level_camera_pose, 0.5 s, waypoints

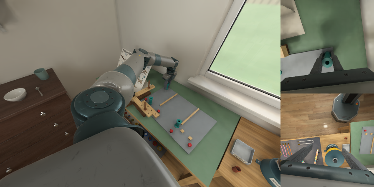R 626 297 -92, 0 100 0, -47 0 88, 128. L 252 667 738, 0 100 0, 81 0 58, 33. Base. Head 62 45. Camera 688, 0 71 70, 100 0 0
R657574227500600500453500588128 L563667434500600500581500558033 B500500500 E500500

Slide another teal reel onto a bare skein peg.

L561650433500600500581500558022
